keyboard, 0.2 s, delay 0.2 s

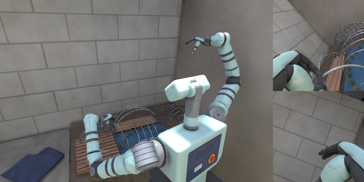R 363 139 1058, -62 70 35, -17 -55 82, 81, tips 13 -10 103, 18 89 104, 3 90 105. L -172 641 887, 33 89 31, -48 44 -76, 0, tips 15 -33 90, 16 -43 92, 6 -37 53. Base. Camera 827, 0 40 92, 100 0 0

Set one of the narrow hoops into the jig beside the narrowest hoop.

L> d27 f4 w4 e8
